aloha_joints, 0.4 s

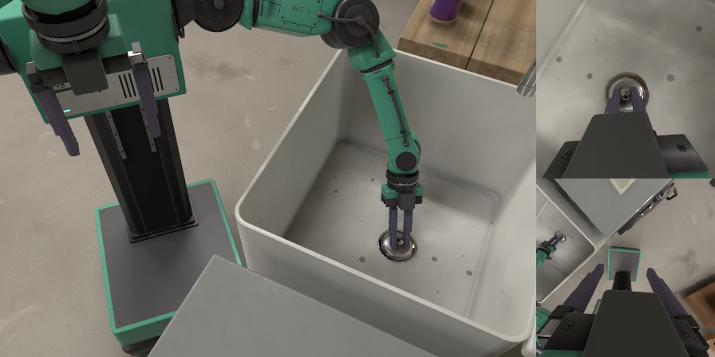R joints 149 7 -125 61 -30 103 -138, 389 1 1145, 0 1 -100, 0 -100 -1, 80. L joints 27 78 -78 67 150 -18 -73, 348 518 571, 49 -9 -87, -19 -98 -1, 19. Torso joints 658. Camera 807 46 1562, -58 19 -79, 31 95 0
[0.469, 1.353, -1.367, 1.169, 2.624, -0.316, -1.273, 0.24, 2.594, 0.126, -2.187, 1.065, -0.522, 1.795, -2.412, 1.00, 0.658]

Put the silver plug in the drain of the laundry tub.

[0.493, 1.339, -1.397, 1.165, 2.579, -0.315, -1.229, 0.00, 2.589, 0.110, -2.188, 1.041, -0.519, 1.805, -2.416, 1.00, 0.657]
